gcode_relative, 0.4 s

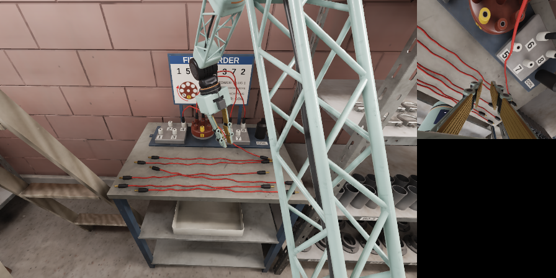R 697 -27 106, -20 -26 -94, 39 -91 17, 25. Base. Head -12 37. Camera 65 192 612, 78 -17 -60, -21 -98 0

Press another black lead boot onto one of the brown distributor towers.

G91 G1 X-2.1 Y-63.5 Z-19.3 A-0.8 B12.1 C10.7 S25.3
